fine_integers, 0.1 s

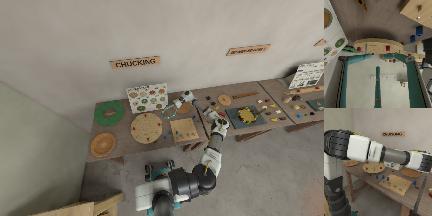R 558 -107 119, -30 85 -44, -91 -13 38, 44, tips 0 -29 200, 25 14 199, -25 14 199. Base. Head -10 58. Camera 91 -21 1005, 52 -9 -85, -17 -98 0
55760,-10730,11904,-15902,17580,13639,4449,0,-2857,19968,2463,1426,19947,-2517,1420,19940,0,0,0,-1744,10116

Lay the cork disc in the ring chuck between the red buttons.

56008,-11869,6916,-15225,18226,14196,4424,0,-2852,19971,2450,1411,19948,-2504,1404,19939,0,-2,-1,-1734,10118
